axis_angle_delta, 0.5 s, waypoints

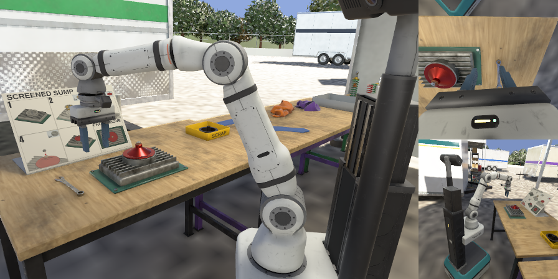R 600 -82 164, 2 0 -100, 60 80 1, 50. Base. Camera 213 685 461, 7 -94 -32, -100 -8 3

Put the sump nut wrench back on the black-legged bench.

position: -2.5 0.4 0.0; rotation: 0.20 0.98 -0.07 0.3
